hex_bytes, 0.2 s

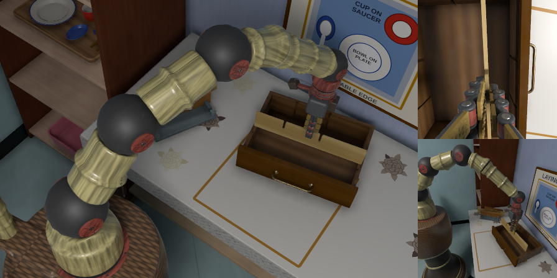R 331 1291 971, -1 100 1, -40 0 -92, 4. Base. Camera 1471, 2 81 59, 100 -3 0

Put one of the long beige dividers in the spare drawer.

810806860800800800FFF800800800
